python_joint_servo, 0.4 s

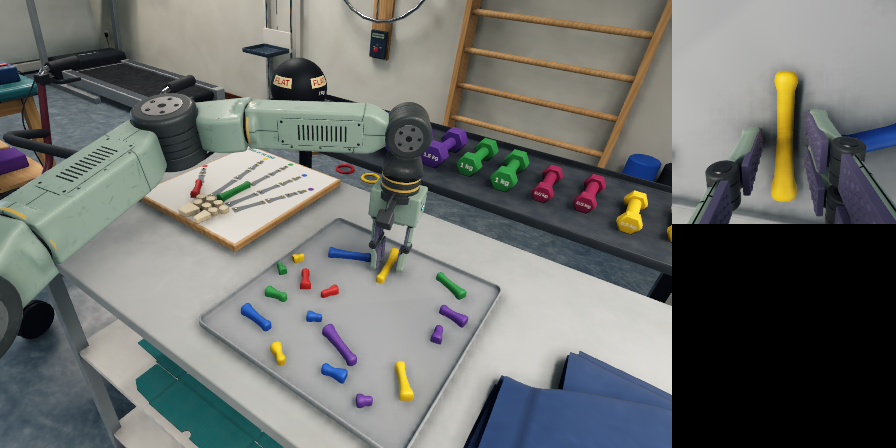R joints -20 100 89 79 80 93 107, 783 -208 28, 0 0 -100, -22 97 0, 30. Torso joints 568. Base. Camera 212 -480 511, 68 47 -55, 59 -80 5
arm.servo_j([-0.342, 1.747, 1.553, 1.381, 1.403, 1.618, 1.872])
arm.gripper.move(0.030)
torso.move(0.568)
base.move(0.000, 0.000, 0.000)

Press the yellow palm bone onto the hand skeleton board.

arm.servo_j([-0.343, 1.743, 1.557, 1.383, 1.406, 1.614, 1.872])
arm.gripper.move(0.000)
